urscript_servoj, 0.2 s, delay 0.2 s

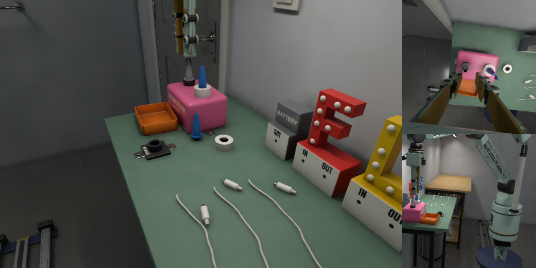R joints -41 43 63 -1 75 -139, 742 606 209, -1 -2 -100, 0 -100 2, 38. Torso joints 11. Camera 469 -69 369, 36 78 -51, 90 -43 -1
servoj([-0.7080, 0.7490, 1.1013, -0.0106, 1.3076, -2.4280])
rq_move(200)
set_torso([0.011])

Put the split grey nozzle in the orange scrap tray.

servoj([-0.7070, 0.7933, 1.1279, -0.0025, 1.2218, -2.4397])
